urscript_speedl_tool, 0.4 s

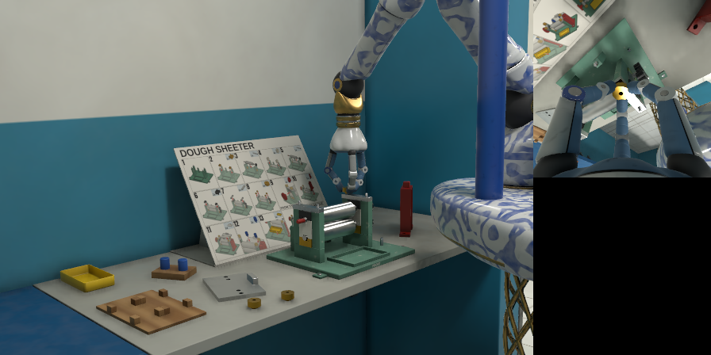R 195 254 1470, -1 100 0, 91 1 -42, 18, tips 0 -19 145, 14 9 145, -14 8 145. Base. Camera 407, 0 15 99, 100 3 0

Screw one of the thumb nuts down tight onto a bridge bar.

speedl(in_tool([0.001, 0.000, 0.000, 0.01, 0.01, -0.85]), a=5)
rq_move(222)
set_thumb([0.000, -0.052, 0.027])
set_index([0.061, 0.034, 0.039])
set_middle([-0.054, 0.040, 0.037])
set_base([0.000, 0.000, 0.000])
